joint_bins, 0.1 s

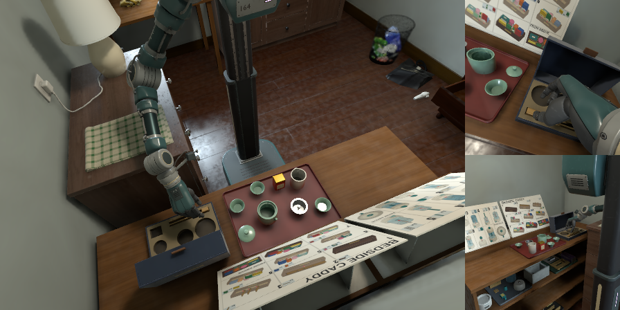R joints -6 43 -6 78 72 -33 -14, 468 -367 74, 6 30 -95, 100 -5 5, 19, tips 15 24 126, 15 73 127, 6 42 81, -10 40 66, -22 40 58. Torso joints 900. Base. Camera 884 -289 902, -58 10 -81, 33 94 -11

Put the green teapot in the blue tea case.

128 128 128 128 128 128 128 226 128 121 126 128 132 127 128 153 135 128 128 128 128 128 128 128 128 128 128
